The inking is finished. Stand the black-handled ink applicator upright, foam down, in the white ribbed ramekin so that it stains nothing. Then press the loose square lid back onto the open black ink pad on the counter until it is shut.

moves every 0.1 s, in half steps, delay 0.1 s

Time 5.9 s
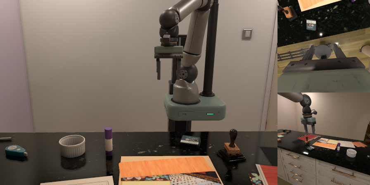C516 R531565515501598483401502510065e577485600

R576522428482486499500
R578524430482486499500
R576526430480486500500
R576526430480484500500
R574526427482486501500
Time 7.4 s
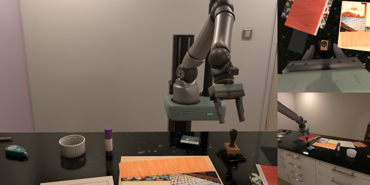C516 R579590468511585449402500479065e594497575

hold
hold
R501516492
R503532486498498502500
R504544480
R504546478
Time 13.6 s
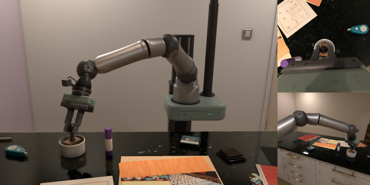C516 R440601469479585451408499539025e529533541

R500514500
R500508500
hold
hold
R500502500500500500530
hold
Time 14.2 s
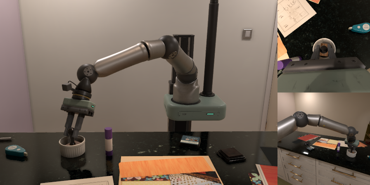C516 R439604469479585451408500539025e529534541

hold
hold
hold
hold
R502482502500500500540
R503464508500500500540
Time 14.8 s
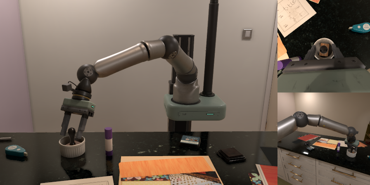C516 R440603469479585451408500539057e529534541

R507442515500500500539
R515430517
R546436522502500498500e547450514
R578456524502498498500e573440514
R597482521
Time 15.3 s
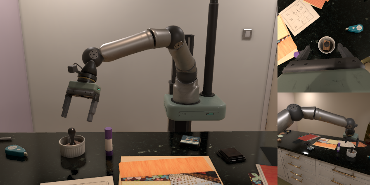C516 R450587475480585451408500538096e540521545

R603500520502498500500
R605510516
R605510516502498498500
R605510518504496498500
R605510518e570466533
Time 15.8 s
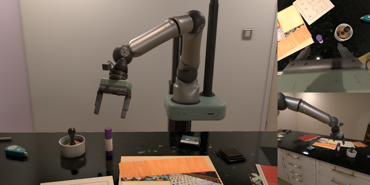C516 R479589480481586452407500536096e561507554

R603510516502498498500e566470535
R603510516502498498500e559472541
R603508518502498498500e557472544
R605508518502496498500e555476544
R605510518e553478544
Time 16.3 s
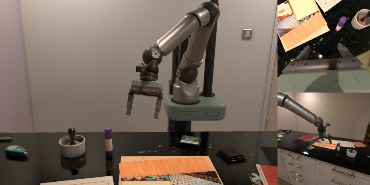C516 R508591485483586453406500534096e578499566

R603512518502498498500e549482544
R605514516504498498500e547486544
R603518514e547492540
R599526514502498500500e546498530
R593538511502496500500e541502519
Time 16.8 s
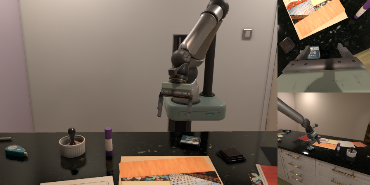C516 R537596490484587454405500532096e591495577

R574552506e526508500
R550562500e511512483
R526552498e498512476
R510536497500498498500e492508479
R502518498e491504487
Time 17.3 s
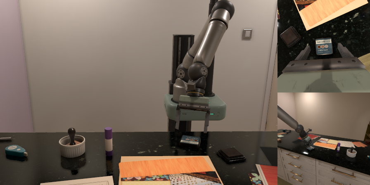C516 R549609490485588454405500531096e595498575

Re496502496
hold
hold
R498512496
R496524494
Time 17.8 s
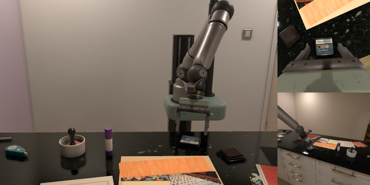C516 R549610490486588454405500530096e594498574

R496528494
R498526496
R498522496
R500516496
R500508500
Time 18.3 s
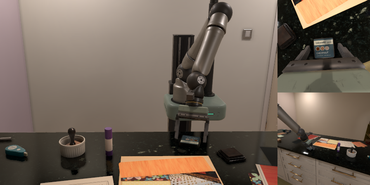C516 R548618488486588455405500530096e590500568

hold
hold
R502500500500500500460
R500500500500502500460
R500500500500500500460
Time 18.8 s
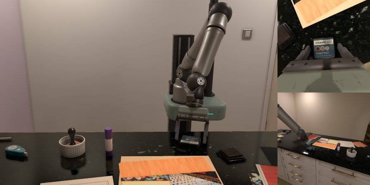C516 R548618489485588455405500531072e590501568

R500500498500500500490
R500500500500500500490
R500500500500500500490
hold
hold
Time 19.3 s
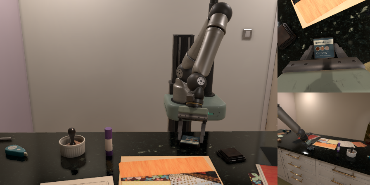C516 R548618488486588455405500531072e590501567

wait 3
R502482498500498500500
R508466495500494500500
R528458480500484500500
R547458461500474500500
R560472450500468500500
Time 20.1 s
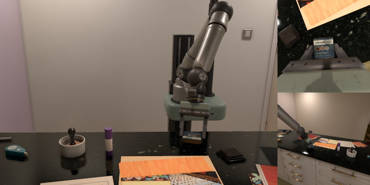C516 R552611485490588453403500522072e593499571

R566490447500464500500
R568498445500462500500
R568500445498464500500
R568504447498466500500
R564508451500470500500
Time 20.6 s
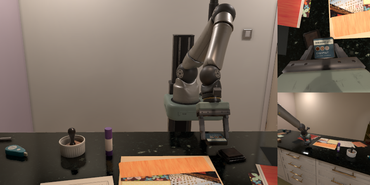C516 R571608470505588453401500488072e594504565

R545514463500480500500
R526518480500490498500
R511512493
hold
hold
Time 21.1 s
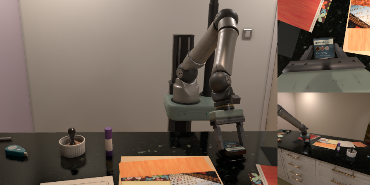C516 R580612464512588454403501475072e595507561

hold
R500508500
R502518500500498500500
R500524500
R498524500
